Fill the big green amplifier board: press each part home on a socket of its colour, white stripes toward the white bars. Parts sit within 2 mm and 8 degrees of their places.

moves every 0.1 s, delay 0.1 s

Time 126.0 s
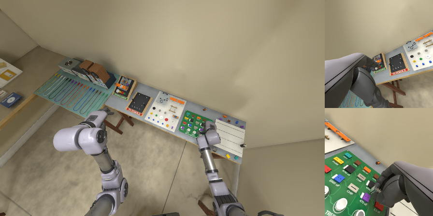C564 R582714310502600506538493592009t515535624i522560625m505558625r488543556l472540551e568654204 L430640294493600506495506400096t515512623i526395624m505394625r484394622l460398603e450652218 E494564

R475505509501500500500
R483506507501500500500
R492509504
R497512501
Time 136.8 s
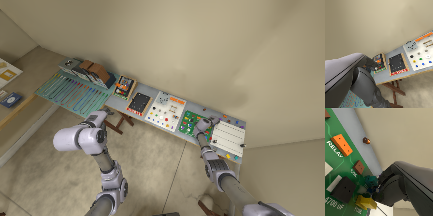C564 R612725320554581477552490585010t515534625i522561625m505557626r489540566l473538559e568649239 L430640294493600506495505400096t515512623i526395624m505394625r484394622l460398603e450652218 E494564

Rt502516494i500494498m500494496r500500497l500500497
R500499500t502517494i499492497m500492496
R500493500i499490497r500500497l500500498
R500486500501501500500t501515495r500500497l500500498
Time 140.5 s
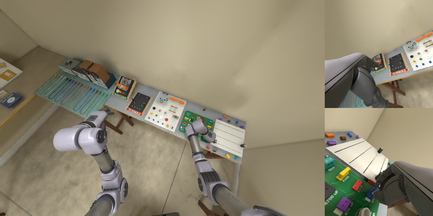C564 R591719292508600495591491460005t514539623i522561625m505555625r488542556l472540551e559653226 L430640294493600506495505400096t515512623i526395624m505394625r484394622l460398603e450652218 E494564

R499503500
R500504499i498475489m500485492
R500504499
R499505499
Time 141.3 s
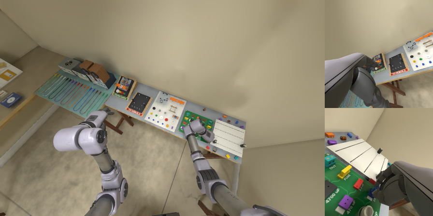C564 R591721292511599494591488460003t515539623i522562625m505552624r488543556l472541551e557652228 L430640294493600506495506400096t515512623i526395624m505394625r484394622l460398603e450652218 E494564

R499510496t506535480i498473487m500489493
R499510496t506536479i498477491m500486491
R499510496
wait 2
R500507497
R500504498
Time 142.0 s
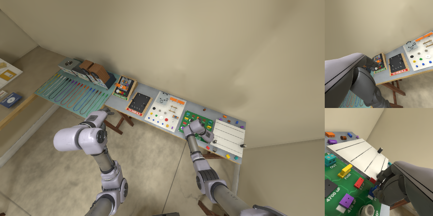C564 R591722292511599494591488460000t515541622i522564626m505549622r488543556l472541551e557652227 L430640294493600506495506400096t515512623i526395624m505394625r484394622l460398603e450652218 E494564

R500501499
R500499499
R500499500
Rt505536479i498472489m500490494
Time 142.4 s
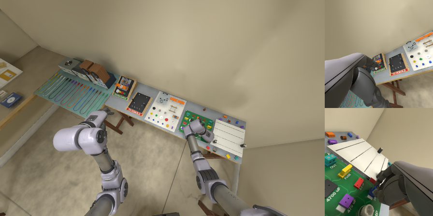C564 R590721292510599494591488460000t515542622i522565626m505547621r488543556l472541551e557652228 L430639294493600506495505400096t515512623i526395624m505394625r484394622l460398603e450652218 E494564

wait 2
Rt504528486i498478492m500492496
Rt501510496i499492498m500497498
Rt500499500i500500499m500500499
Ri500501500m500501500
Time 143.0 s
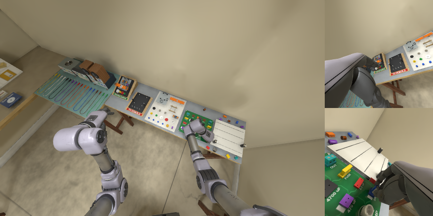C564 R590721292510599494591488460000t515542623i522565627m505547622r488543556l472541551e557652228 L430639294493600506495505400096t515512623i526395624m505394625r484394622l460398603e450652218 E494564

Rt500500499m500501500
R501500500t500500499i500501500m500502500
Rt499498499i500502499m500504500
Rt499492501i500504499m500513502r500499503l500499502
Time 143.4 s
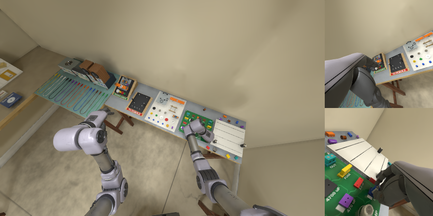C564 R590721292510599494591488460004t516539622i522568626m505548621r488543556l472541551e557652228 L430640294493600506495505400096t515512623i526395624m505394625r484394622l460398603e450652218 E494564

Rt499488501m500519503r500497506l501498505
Rt500491502i500501500m500521505r500497507l501498506
R500499500i500498500m500516503r500499506l500498505
R499493500i500496500m500502502r500500504l500499503
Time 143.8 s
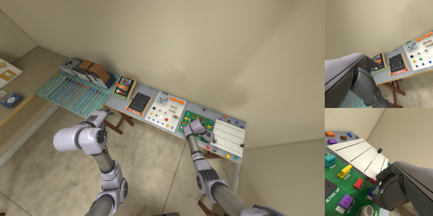C564 R591721292510599494591488460028t515528624i523571626m505571625r489540563l473538557e557652228 L430640294493600506495505400096t515512623i526395624m505394625r484394622l460398603e450652218 E494564

R500486499i500496500m500495500r500500503l500500502
R505484498501500501500i500497500
R510485495501500502500l500500501
R519490490502500503500
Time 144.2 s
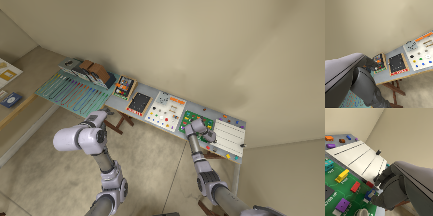C564 R593715291509600495591490460024t515528624i522566626m505567625r489540566l473538559e559653224 L430640294493600506495505400096t515512623i526395624m505394625r484394622l460398603e450652218 E494564

R526494487502500504500m500499500
R528499486502501505500
R525501488502501505500
R517504491502500503500
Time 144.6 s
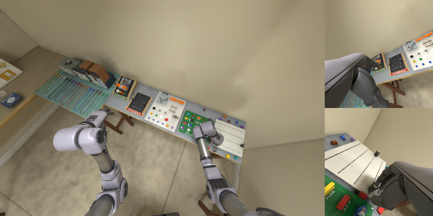C564 R602714287502600498591497459023t515528624i522566626m505566625r489540566l473538560e567654218 L430640294493600506495505400096t515512623i526395624m505394625r484394622l460398603e450652218 E494564

R509507495502500502500
R503505498
hold
R500500500
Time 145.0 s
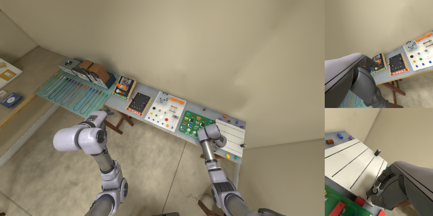C564 R606715285500600500591500459023t515528624i522566626m505566625r489540566l473538560e573653215 L430640294493600506495505400096t515512623i526395624m505394625r484394622l460398603e450652218 E494564

hold
R501500500t500499500i500501500m500501500
R504501499t500495500i500504500m500505500
R507502497499500500500t500494500i501505500m500506500
R505507497
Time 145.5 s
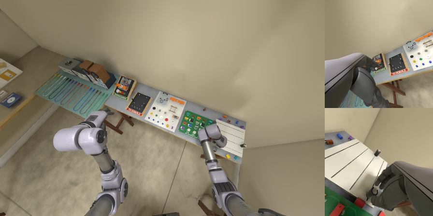C564 R608716284500600499591500459031t515524625i522570626m505570625r489540566l473538560e574653215 L430640294493600506495505400096t515512623i526395624m505394625r484394622l460398603e450652218 E494564

R502513499
R500514500
R500511500
R500506500
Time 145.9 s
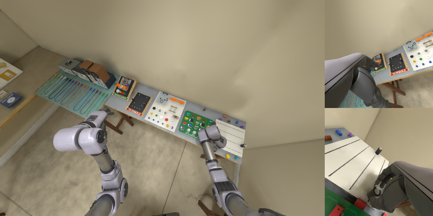C564 R608721284500600499591500459035t515522624i523571626m505572625r489540566l473538560e574653215 L430640294493600506495505400096t515512623i526395624m505394625r484394622l460398603e450652218 E494564

hold
hold
Rt500503500i500497500m500498500
Rt500506500i499493500m500495500
Rt500506500m500495500
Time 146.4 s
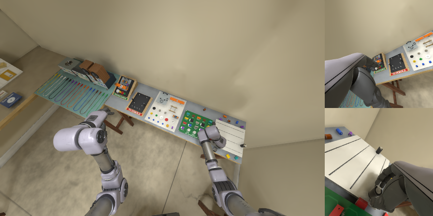C564 R608722284500600499591500459029t515525624i522568626m505570625r489540566l473538560e574653216 L430640294493600506495505400096t515512623i526395624m505394625r484394622l460398603e450652218 E494564

Rt500505500i499493500m500495500
Rt500504500i499493500m500495500
Rt500499500i500498499m500495500
Rm500495500
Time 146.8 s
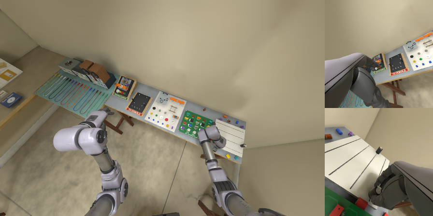C564 R608722284500600499591500459021t515527625i522563626m505563626r489540566l473538560e574653216 L430640294493600506495505400096t515512623i526395624m505394625r484394622l460398603e450652218 E494564

Rm500494500
Rt501505499i500497499m500499499
Rt501512497i500494499m500497498r500500498l500500499
Rt501519495i499492498m500495497r500500497l500500497
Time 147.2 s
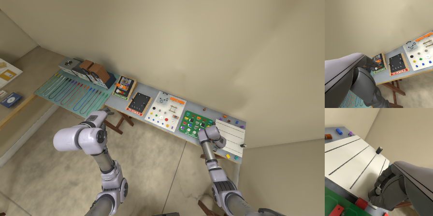C564 R608722284500600499591500459020t515527625i522562625m505561626r489540566l473538560e574653216 L430640294493600506495505400096t515512623i526395624m505394625r484394622l460398603e450652218 E494564

Rt501516496m500494497r500500497
R500499500t501512497i499493498r500500497l500500497
R500493500500499500500r500500497l500500498
R500487500499498501500r500500497l500500498
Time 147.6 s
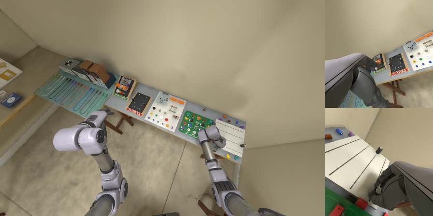C564 R608721284500600499591500459018t515529624i522562625m505561625r489540562l473538556e574653216 L430640294493600506495505400096t515512623i526395624m505394625r484394622l460398603e450652218 E494564

R500487501497495504500r500500497l500500498
R501489502496492506500
R501491503495489508500m500495498r500501498l500501498
R500493505493487510500
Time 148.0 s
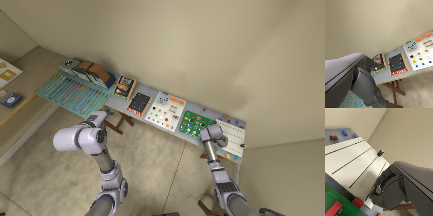C564 R608715284492599493595506471018t514528624i522562625m505561625r488540558l473538553e577653215 L430640294493600506495505400096t515512623i526395624m505394625r484394622l460398603e450652218 E494564

R499495506493487510500
R499496506494486510500r500501498l500501499
R499498506495486510500
R499498507495486510500
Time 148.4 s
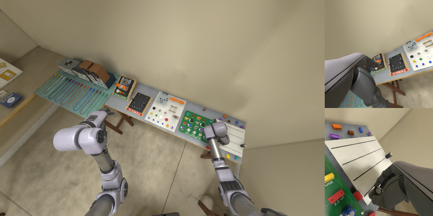C564 R607714286479596480598519490018t514528624i522562625m505561625r488542556l472539552e582652217 L430640294493600506495505400096t515512623i526395624m505394625r484394622l460398603e450652218 E494564

R498498507495486510500r500501500l500501499
R498498507496485510500
R498499508497485510500
R498499508497485509500
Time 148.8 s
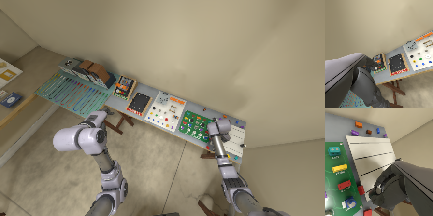C564 R606713289471590468594533510018t514528624i522562625m505561625r488543556l472540551e585650220 L430640294493600506495505400096t515512623i526395624m505394625r484394622l460398603e450652218 E494564

R497499508497485509500
R497499508497485509500
R497499508498484509500
R497500508498484509500
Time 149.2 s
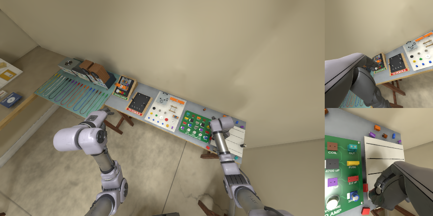C564 R604712292468584457583547530018t514528624i522562625m505561625r488543556l472540551e587649224 L430640294493600506495505400096t515512623i526395624m505394625r484394622l460398603e450652218 E494564

R497500508499484509500
R497499509500485509500
R496500508500485509500
R496500509500484509500
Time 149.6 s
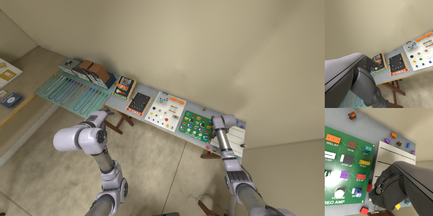C564 R603712295468580449569557545018t514528624i522562625m505561625r488543556l472540551e589648227 L430640294493600506495505400096t515512623i526395624m505394625r484394622l460398603e450652218 E494564

R496499509500484508500
R496499508501484508500
R495500508502484508500
R496500508502484508500
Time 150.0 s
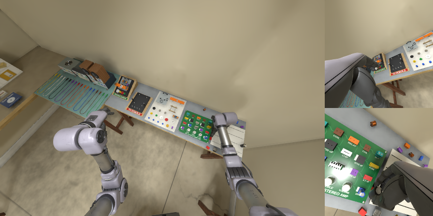C564 R601712299472576441545564562018t514528624i522562625m505561625r488543556l472540551e590647232 L430640294493600506495505400096t515512623i526395624m505394625r484394622l460398603e450652218 E494564

R496499509502484508500
R496499509503484507500
R495500509504484507500
R495500508504484507500
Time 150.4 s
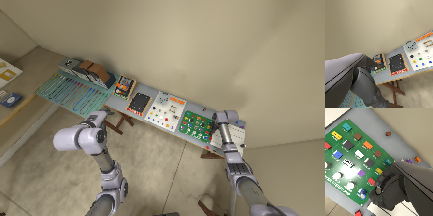C564 R599712303479576438520565573018t514528624i522562625m505561625r488543556l472540551e590645236 L430640294493600506495505400096t515512623i526395624m505394625r484394622l460398603e450652218 E494564

R495500508504484507500
R495500508505484507500
R495499508505485507500
R496499507505485506500t502514496i499491497m500494498
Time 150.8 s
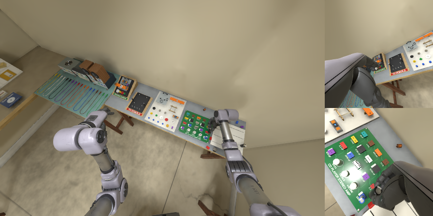C564 R597712306486578439494561579018t514528624i522562625m505561625r488543556l472540551e590644239 L430640294493600506495505400096t515512623i526395624m505394625r484394622l460398603e450652218 E494564

R496500507506484506500t502512497i499492497m500495498
R495500507507484506500t502513497
R495499507507485506500t502514496i499491497m500494497
R496499507507485505500t501513497i499492498m500495498
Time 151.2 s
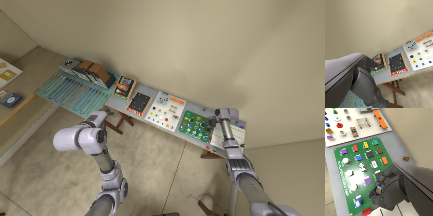C564 R596712309492582444473553580018t515528624i522562625m505561625r488543556l472540551e591643240 L430640294493600506495505400096t515512623i526395624m505394625r484394622l460398603e450652218 E494564

R496500507508485505500t501512497
R496500507509485505500t502513497
R496500506509485505500t502515496i499491497m500494498
R496500506509485505500t502516496i499490497
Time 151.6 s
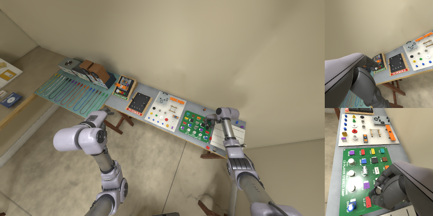C564 R594712313498589455448538576018t515528624i522561625m505561625r488543556l472540551e592643241 L430640294493600506495505400096t515512623i526395624m505394625r484394622l460398603e450652218 E494564

R496500505509486505500t502515496i499491497
R497500505510486504500t502513497i499492497m500495498
R497500504510486504500t502514496i499491497m500494498
R497500504511486504500t502513497i499492497m500495498
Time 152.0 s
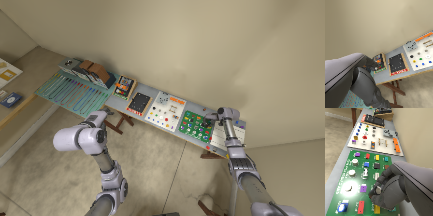C564 R592712316501595468429523567018t515528624i522561625m505561625r488543556l472540551e593642241 L430640294493600506495505400096t515512623i526395624m505394625r484394622l460398603e450652218 E494564

R497501504511486503500t502515496i499491497m500494498
R497501504511487503500t502516495i499490497m500493497
R497502503512487503500t501512497i499493498m500496498
R499502502512487502500t501513497i499492498m500495498
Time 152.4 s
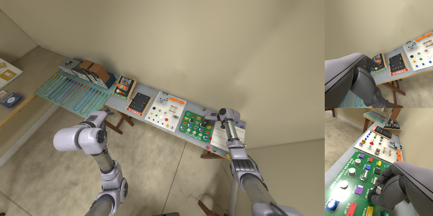C564 R591713318501599486416509553018t515528624i522562625m505561625r488543556l472540551e595642239 L430640294493600506495505400096t515512623i526395624m505394625r484394622l460398603e450652218 E494564

R499504501512488502500t501514496i499491497
R499505501510490502500t501512497i499492497m500495498
R500508500506494501500t502512497
R500509500503498501500
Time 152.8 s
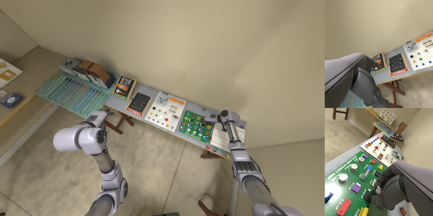C564 R591715319500600499409500542018t514528624i522561625m505561625r488543556l472540551e596642237 L430640294493600506495505400096t515512623i526395624m505394625r484394622l460398603e450652218 E494564

R499506500
hold
hold
hold
R501502500500500503500t502520494i499489496m500492496
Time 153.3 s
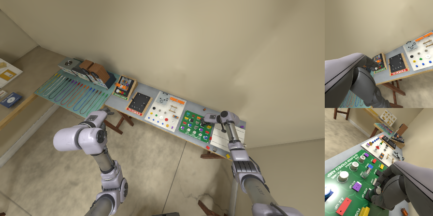C564 R590717319499600501409499541018t515528624i522561625m505561625r488543556l472540551e596642238 L430640294493600506495505400096t515512623i526395624m505394625r484394622l460398603e450652218 E494564

R502503500501501506500t503530489i499484494m500487494
R502502500t504530488
R500503499t504530488i499483493m500487494
R499504500m500486494
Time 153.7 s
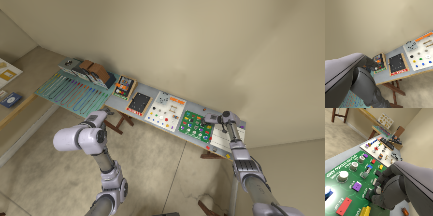C564 R591718319494600502409494542017t514529624i522561625m505561625r488543556l472540551e597641239 L430640294493600506495505400096t515512623i526395624m505394625r484394622l460398603e450652218 E494564

R500504500
R500505499t505533486i498481492m500484493
R499507498t505537483i498479491m500482491
R499509497t506540480i498477490m500481490
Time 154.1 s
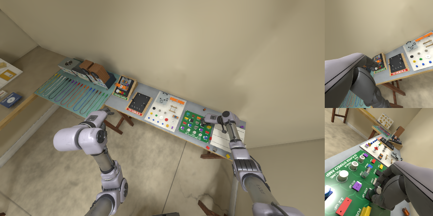C564 R591719319494600502409494542016t514530624i522561625m505561625r488543556l472540551e596641240 L430640294493600506495506400096t515512623i526395624m505394625r484394622l460398603e450652218 E494564

R499510496
R498511495
R498513495t506541480i498479492m500480490
hold
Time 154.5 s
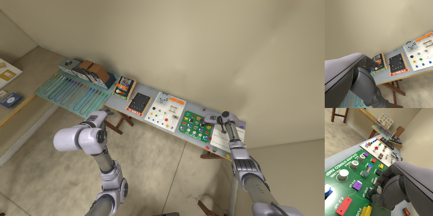C564 R591720319494600503409494542016t514530624i522561625m505561625r488543556l472540551e596641240 L430640294493600506495506400096t515512623i526395624m505394625r484394622l460398603e450652218 E494564

hold
R499507497
R500504498
R500501499
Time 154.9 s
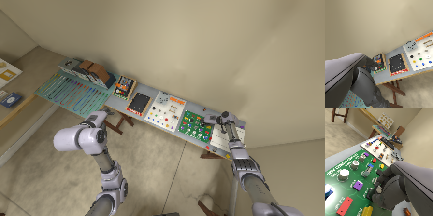C564 R590720319494600503409494542016t515531624i522562625m505561625r488543556l472540551e596641239 L430640294493600506495505400096t515512623i526395624m505394625r484394622l460398603e450652218 E494564

R500499500
R500499501
Rt505537482i498479491m500481490
Rt504530487i499483493m500484492r500501499
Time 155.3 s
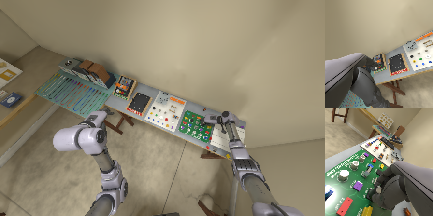C564 R590719319494600502409494542016t514530624i522562625m505561626r488543555l472540551e596641240 L430639294493600506495505400096t515512623i526395624m505394625r484394622l460398603e450652218 E494564

Rt504529488i499484494m500485492
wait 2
Rt502516496i499492498m500492497
Rt499500500i500499500m500499500
Rt500499500i500501500m500501500
R501500500
Rt500500499i500501499m500501499
Rm500501500
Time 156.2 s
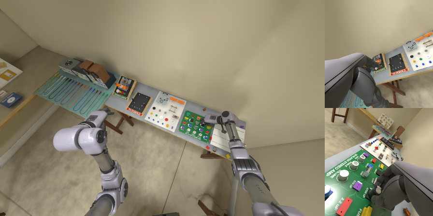C564 R590719319494600502409494542021t515528624i522564626m505564626r488544555l472540551e596641240 L430640294493600506495505400096t515512623i526395624m505394625r484394622l460398603e450652218 E494564

Rt500496500i500504500m500505500r500500501
Rt500494500i501508500m500508500r500498505l500499504
Rt500496501i501506500m500506500r500499505
Ri500503500r500497507l500499504
R500497500r500498506l500499504
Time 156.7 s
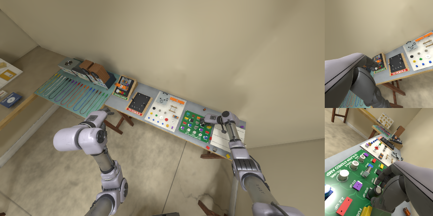C564 R591719319494600502409494542033t514523624i523571625m505571626r488542559l473539554e596641240 L430640294493600506495505400096t515512623i526395624m505394625r484394622l460398603e450652218 E494564

R500490500i500499500m500499500l500499504
R500483500t501501500r500500502l500499503
R500478499r500500501
R497475497499499501500r500500501
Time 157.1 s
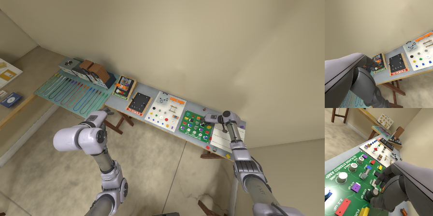C564 R591715319494600502409494542033t515523625i523571625m505570626r489540565l473538559e598641238 L430640294493600506495505400096t515512623i526395624m505394625r484394622l460398603e450652218 E494564

R495475495498499501500
R491480491497498501500
R487486485496497501500
R484492482495497501500
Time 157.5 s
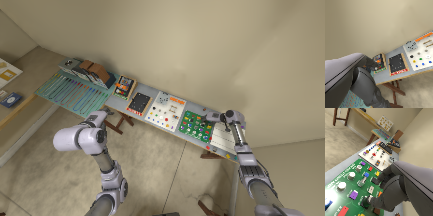C564 R588705317494600500409494540032t515523625i523570625m505570626r489540566l473538559e602641233 L430640294493600506495505400096t515512623i526395624m505394625r484394622l460398603e450652218 E494564

R483497481495497501500
R486502485496497501500
R490506490497498501500
R494506495497499500500
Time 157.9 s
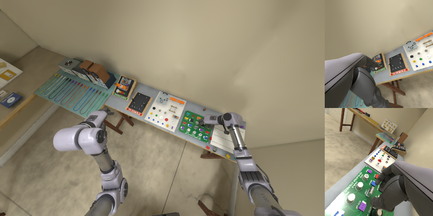C564 R582703309493599493407496536032t515523625i523570625m505570626r489540566l473538559e601642228 L430640294493600506495505400096t515512623i526395624m505394625r484394622l460398603e450652218 E494564

R497503498498499500500
R500501500
hold
hold
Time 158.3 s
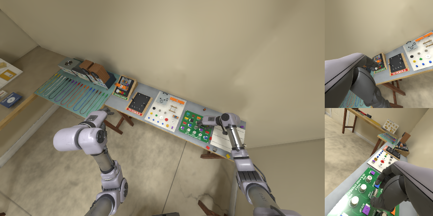C564 R580705307493599490406497535032t515523625i523570625m505570626r489540566l473538559e600643228 L430640294493600506495505400096t515512623i526395624m505394625r484394622l460398603e450652218 E494564

Rt500499500i500502500m500500499
Rt500492501i501510502m500492495
Rt500479501i502522502m500478478
Rt500470499i503528499m500477462
Rt500473497i502523497m500486462
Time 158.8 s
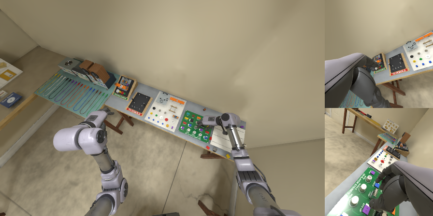C564 R580705307493599490406497535046t515509626i524588628m505552610r489540566l473538559e600643228 L430640294493600506495505400096t515512623i526395624m505394625r484394622l460398603e450652218 E494564

Rt500484497m500497476
Rm500498490
Rm500499494
hold
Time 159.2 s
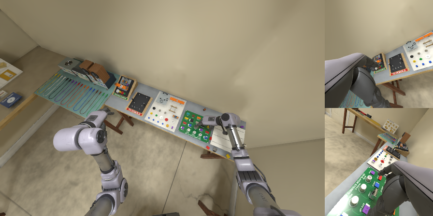C564 R580705307493599490406497535072t515488623i526605624m505544578r489540566l473538559e600643228 L430640294493600506495505400096t515512623i526395624m505394625r484394622l460398603e450652218 E494564

B503499496
B509495486
B518489472
B528483458
